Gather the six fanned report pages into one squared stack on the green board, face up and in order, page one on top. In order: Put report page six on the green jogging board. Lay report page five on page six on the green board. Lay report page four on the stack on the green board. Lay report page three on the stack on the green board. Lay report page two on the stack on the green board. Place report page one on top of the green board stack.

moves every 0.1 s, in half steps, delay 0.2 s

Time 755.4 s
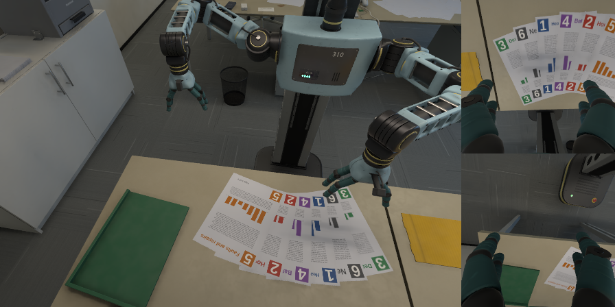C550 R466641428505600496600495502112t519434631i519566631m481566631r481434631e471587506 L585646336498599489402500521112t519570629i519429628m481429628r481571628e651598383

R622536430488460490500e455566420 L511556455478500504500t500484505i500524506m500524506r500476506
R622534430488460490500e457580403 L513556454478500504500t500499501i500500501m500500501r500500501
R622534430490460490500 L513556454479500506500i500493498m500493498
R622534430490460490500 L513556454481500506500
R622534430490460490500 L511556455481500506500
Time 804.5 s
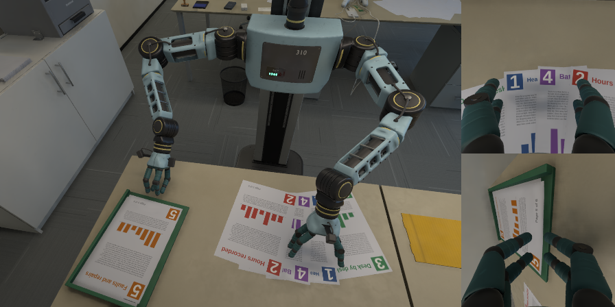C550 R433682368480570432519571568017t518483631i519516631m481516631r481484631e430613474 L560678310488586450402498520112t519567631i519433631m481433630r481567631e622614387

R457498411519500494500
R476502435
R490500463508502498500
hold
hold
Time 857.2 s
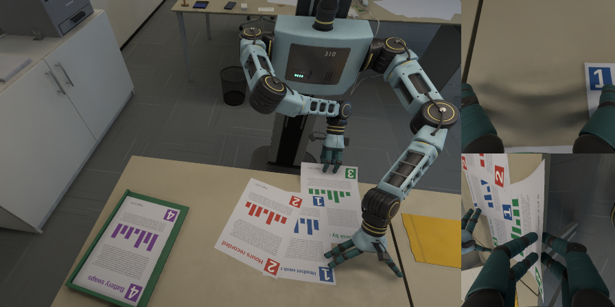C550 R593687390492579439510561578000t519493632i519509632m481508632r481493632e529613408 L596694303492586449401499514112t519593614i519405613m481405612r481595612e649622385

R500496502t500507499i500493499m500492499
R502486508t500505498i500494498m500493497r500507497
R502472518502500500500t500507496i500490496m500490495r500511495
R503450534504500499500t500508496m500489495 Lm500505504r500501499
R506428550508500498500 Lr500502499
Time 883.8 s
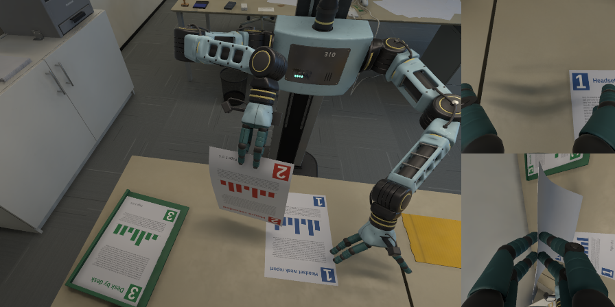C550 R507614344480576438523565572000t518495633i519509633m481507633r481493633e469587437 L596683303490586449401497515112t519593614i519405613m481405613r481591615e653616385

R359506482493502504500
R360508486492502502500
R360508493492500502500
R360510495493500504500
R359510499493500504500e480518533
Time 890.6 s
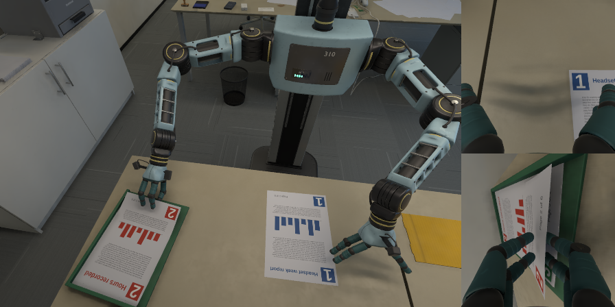C550 R432685357477567429521574563015t518484631i519515631m481515631r481485631e454613464 L596683303490586449401497515112t519593614i519405613m481405613r481591615e653616385

R520492567
R517482554506498499500
R506474529512498498500
R476470485517498494500
R448474446521498494500
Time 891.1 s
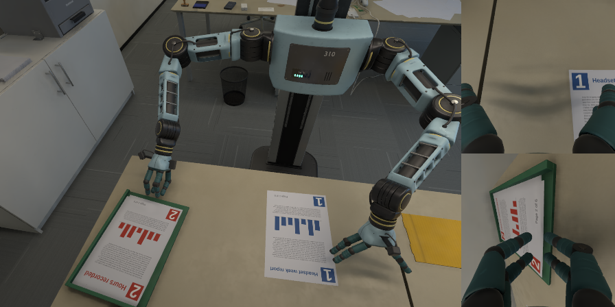C550 R434683367478568430521573565017t518483631i519516631m481516631r481484631e453612475 L596682304490586449401497515112t519593614i519405613m481405613r481591615e653616385

R442488420523496493500
R455498413519496494500
R478502435e522500401
Re516498439
R499498486502500500500
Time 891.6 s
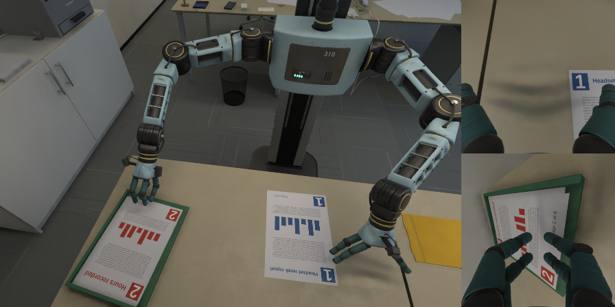C550 R425681354483578440522562575017t518483631i519516631m481517631r481483631e455612458 L596683303490586450401497515112t519593614i519405613m481405613r481591615e653616385

hold
hold
hold
R502498502
R502500502
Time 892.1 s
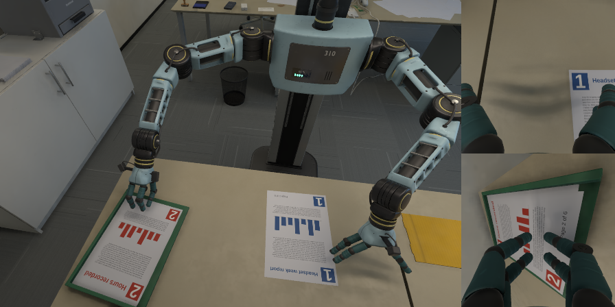C550 R425681353483579441522562575017t518483631i519516631m481517631r481483631e456611454 L596683303490586449401497515112t519593614i519405613m481405613r481591615e653616385

R507516503500504500500
R509534502500506500500
R509538502
R504528501500504502500
R498514502
R493504504
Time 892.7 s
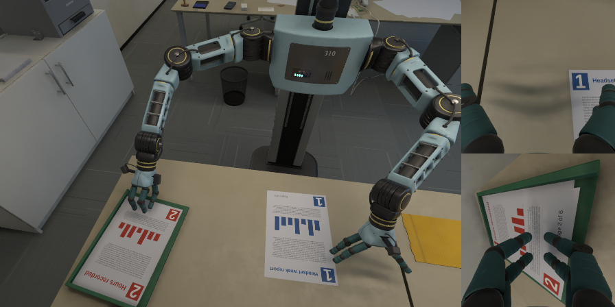C550 R426686353482579441524562575017t518483631i519516631m481517631r481483631e457612453 L596683303490586449401497514112t519593614i519405613m481405613r481591615e653616385

R489502504500502500500
R486500503m500501501
R489500494
R490500490500502500500i500502501
R496498489i500503501
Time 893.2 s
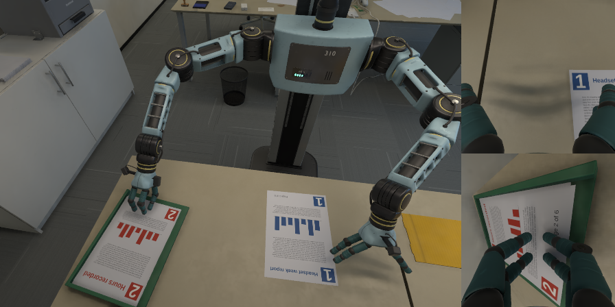C550 R424687353481579442525561575015t518483631i519515631m481515630r481483631e457613452 L596682303490586449401497514112t519593614i519405613m481405613r481591615e653616385

R497492495m500502501
R500472498
R500450500
R502452502
R502466502i500499500m500499500
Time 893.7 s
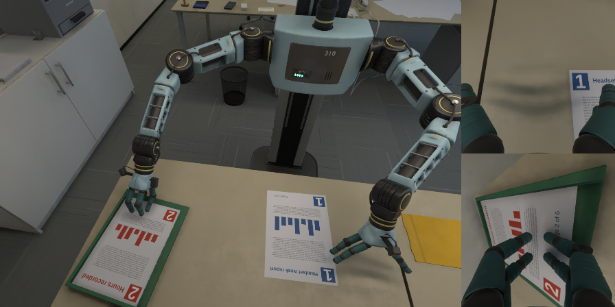C550 R422684352480579442526561575017t518483631i519517631m481517631r481483631e458613451 L596683303490586449401497515112t519593614i519405613m481405613r481591615e653616385

hold
hold
hold
hold
hold
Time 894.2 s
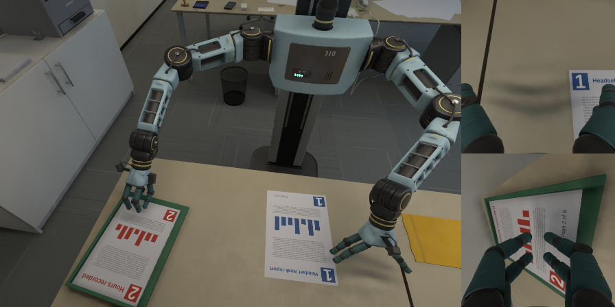C550 R422681351480579442526561575017t518483631i519516631m481516631r481483631e457611452 L596683303490586449401497515112t519593614i519405613m481405613r481591615e653616385

hold
hold
R505498503
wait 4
R523490501502498498500t500489500i500512500m500512500r500488500
R549482498505496495500t500477500i500524500m500524500r500477500
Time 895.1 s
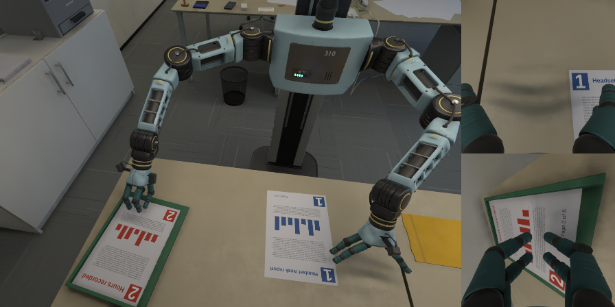C550 R423681352480579442526561575017t518483631i519516631m481516631r481483631e457611452 L596683303490586449401497515112t519593614i519405613m481405613r481591615e653616385

R583472495508494490500t500467500i500534500m500534500r500467500
R609464494512492487500t500463499i500538499m500538499r500462499
R627466492515490485500t500473499i500530499m500530499r500470499
R637470492517490482500t500485499r500481499
R641480491517490482500
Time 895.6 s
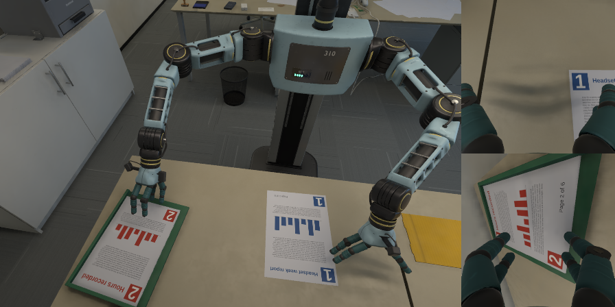C550 R438676350487583446526556579102t518440632i519558632m481557632r481442632e457608453 L596682303490586449401497514112t519593614i519405613m481405613r481591615e653616385

R643488491517490482500t500498500e515484464 Le495502497
R643494491517488482500m500501500
R643496491516488480500
R641496491516488480500
R641496491516488480500
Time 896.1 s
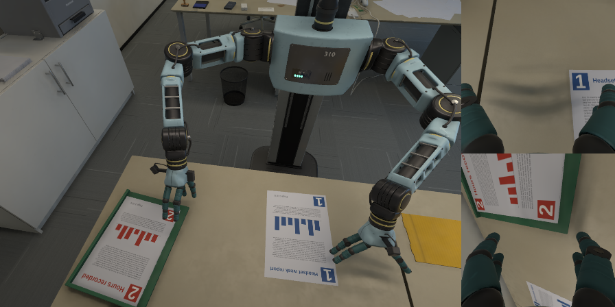C550 R465674348501589455527543586112t518434631i519566631m481566631r481434631e459605447 L596683303490586449401497515112t519593614i519405613m481405613r481591615e653616385

R642498493517488482500
R642500493517490482500
R641500491517490482500e542500438
R643502491516490480500e548502435
R641504491516488480500e552504436
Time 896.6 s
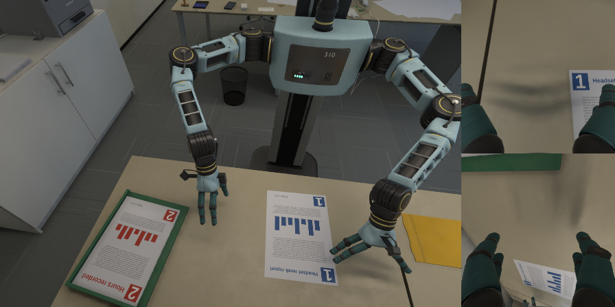C550 R496674346516593467525529593112t518434631i519566631m481566631r481434631e465605437 L596682303490586449401497514112t519593614i519405613m481405613r481591615e653616385

R641508491516488480500
R641512491516488480500
R639514491516490480500
R639518491516490480500
R639522491515490483500
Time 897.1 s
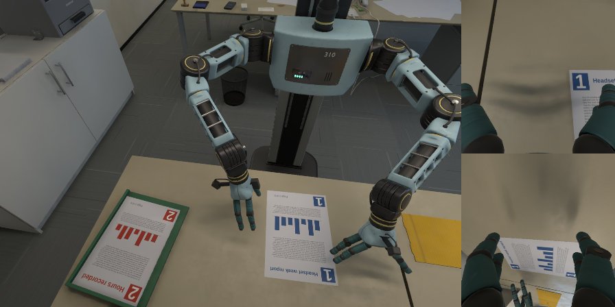C550 R521676344529593478521516596112t518434631i519566631m481566631r481434631e476607425 L596683303490586449401497514112t519593614i519405613m481405613r481591615e653616385

R639526491515490483500
R635528492515490483500
R619526494513490483500
R597520496509492486500
R563512499506496491500
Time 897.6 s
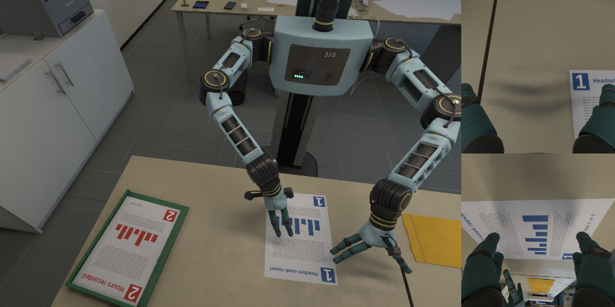C550 R547681342541591491515503599112t518434631i519566631m481566631r481434631e492614414 L596683303490586449401497514112t519593614i519405613m481405613r481591615e653616385

hold
hold
hold
hold
hold
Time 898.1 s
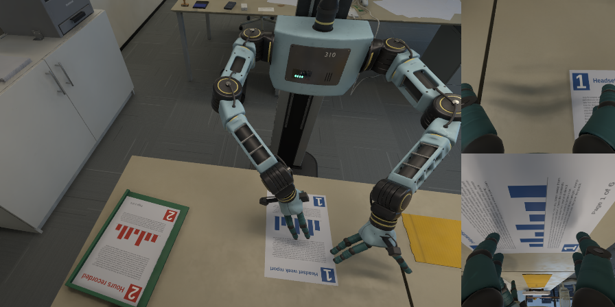C550 R556683341545589494514500599112t518434631i519566631m481566631r481434631e498616412 L596683303490586449401497515112t519593614i519405613m481405613r481591615e653616385

hold
hold
R496498503
hold
R496500503
hold
R498500502
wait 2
R500518502
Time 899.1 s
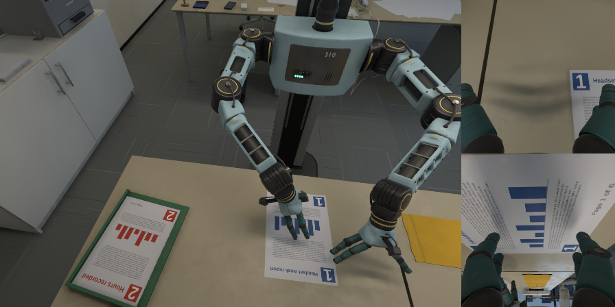C550 R555683341545589494514500599112t518434631i519566631m481566631r481434631e498616412 L596683303490586449401497515112t519593614i519405613m481405613r481591615e653616385

R500536502
R498544502
R498538502
R498524502
R501514506
R502506518
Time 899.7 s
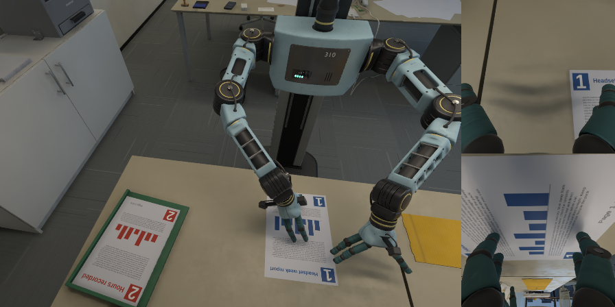C550 R555689341545589494513500599112t518434631i519566631m481566631r481434631e500620412 L596683303490586449401497515112t519593614i519405613m481405613r481591615e653616385

R505506532
R506506550
R507506564
R510506576
R511506581t501502501e451478520
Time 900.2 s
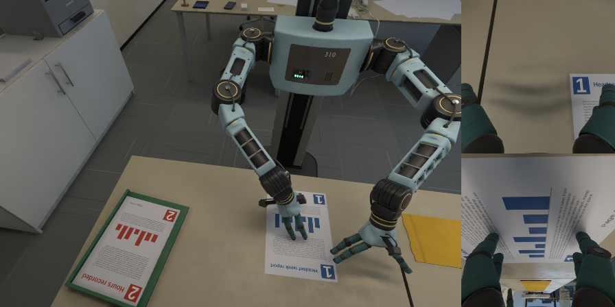C550 R556690345545589494514500599112t518433631i519565631m481566631r481434631e494619414 L596683303490586449401497515112t519593614i519405613m481405613r481591615e653616385

R514506585500502500500e454478522
R514506585i500501500e456478524
R514506585500504498500e460484523
R513506583
R512506575t501502500
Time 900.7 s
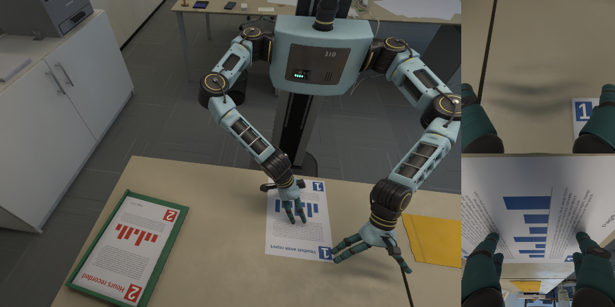C550 R558690361544589493515500599112t519433631i519566631m481566631r481434631e485614418 L596683303490586449401497515112t519593614i519405613m481405613r481591615e653616385

R511504561500502500500
R507490542i500501499
R505470525t500502501
R504448520495502505500
R505434525490504510500t499506500i500494500m500494500r500506500
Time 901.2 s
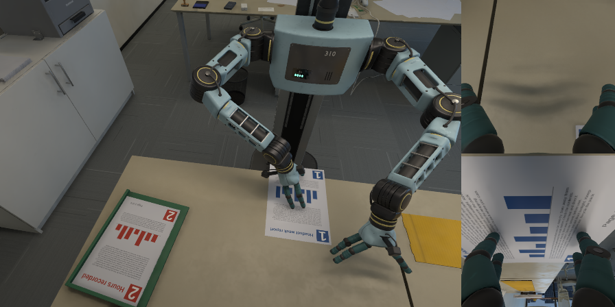C550 R560689372544589492517500599112t519435631i519567631m481566631r481434631e481611421 L596683303490586449401497515112t519593614i519405613m481405613r481591615e653616385

R508448539481504518500t499511500i500487501m500488500r500512500
R509472551475506526500t500511500i500487501m500489500r500512500
R510490559470508531500t500510500i500488500m500489500r500511500e525436491
R511502563466508534500t500510500i500489500m500490500r500511500
R513504565466510534500t500510500i500489500m500489500r500511500
